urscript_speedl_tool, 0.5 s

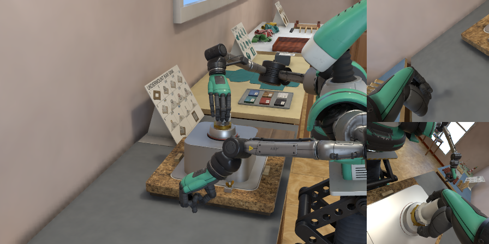R 139 497 1380, 0 100 0, 9 0 -100, 66, tips 15 6 125, 21 87 126, 4 87 125, -12 88 122, -28 90 109. L 31 610 949, -1 100 0, 98 1 -21, 0, tips 22 -44 81, 17 -48 125, 6 -43 75, -10 -40 66, -22 -38 60. Base. Camera 1513, 0 36 93, 100 0 0

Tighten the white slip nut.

speedl(in_tool([-0.001, -0.002, -0.001, -0.02, 0.01, -0.55]), a=5) # right
rq_move(115) # right
set_thumb([0.000, 0.018, 0.000]) # right
set_index([0.000, -0.010, 0.000]) # right
set_middle([0.000, -0.015, 0.000]) # right
set_ring([0.000, -0.017, 0.000]) # right
set_little([0.000, -0.017, 0.000]) # right
speedl(in_tool([0.000, 0.000, 0.000, 0.00, 0.00, 0.00]), a=5) # left
rq_move(255) # left
set_thumb([0.000, 0.000, 0.000]) # left
set_index([0.000, 0.000, 0.000]) # left
set_middle([0.000, 0.000, 0.000]) # left
set_ring([0.000, 0.000, 0.000]) # left
set_little([0.000, 0.000, 0.000]) # left
set_base([0.000, 0.000, 0.000])
